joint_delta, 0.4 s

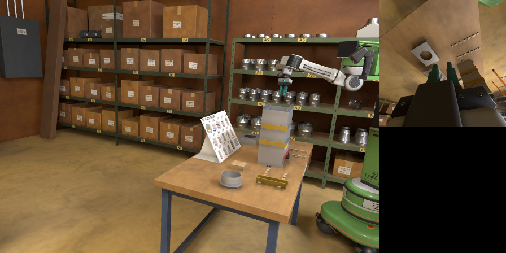R joints 27 107 96 88 -100 -97 38, 512 -453 392, 20 14 -97, -47 88 3, 22. Torso joints 466. Base. Camera 1862 1419 604, -29 -93 -22, -96 29 4

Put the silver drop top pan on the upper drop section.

R450427547479551587512522 B500500500
